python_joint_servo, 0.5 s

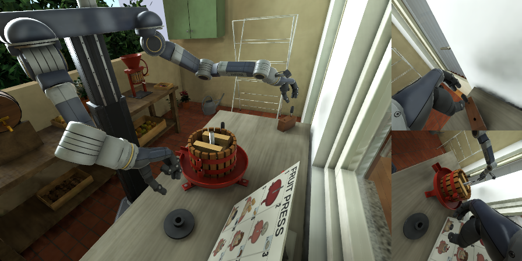R joints 2 35 11 83 41 -108 -105, 534 -144 192, 41 12 -91, -21 98 4, 39, tips 15 20 124, 24 74 125, 7 74 125, -10 40 66, -21 39 59. L joints 60 59 -65 58 5 -60 79, 596 613 178, 30 18 -94, -27 -93 -26, 31, tips 15 -23 125, 24 -70 126, 6 -70 126, -10 -41 65, -21 -39 59. Torso joints 660. Base. Camera 841 -332 563, -60 60 -53, 74 66 -8
right.servo_j([0.034, 0.618, 0.198, 1.456, 0.723, -1.889, -1.826])
right.gripper.move(0.039)
right.move_thumb(0.015, 0.020, 0.124)
right.move_index(0.024, 0.074, 0.125)
right.move_middle(0.007, 0.074, 0.125)
right.move_ring(-0.010, 0.040, 0.066)
right.move_little(-0.021, 0.039, 0.059)
left.servo_j([1.054, 1.027, -1.137, 1.017, 0.089, -1.051, 1.383])
left.gripper.move(0.031)
left.move_thumb(0.015, -0.023, 0.125)
left.move_index(0.024, -0.070, 0.126)
left.move_middle(0.006, -0.070, 0.126)
left.move_ring(-0.010, -0.041, 0.065)
left.move_little(-0.021, -0.039, 0.059)
torso.move(0.660)
base.move(0.000, 0.000, 0.000)

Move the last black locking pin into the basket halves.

right.servo_j([0.034, 0.617, 0.198, 1.456, 0.723, -1.889, -1.827])
right.move_thumb(0.015, 0.019, 0.124)
right.move_middle(0.006, 0.074, 0.125)
right.move_little(-0.021, 0.039, 0.060)
left.servo_j([0.979, 1.070, -1.113, 0.819, 0.076, -0.959, 1.441])
left.gripper.move(0.032)
left.move_middle(0.006, -0.071, 0.126)
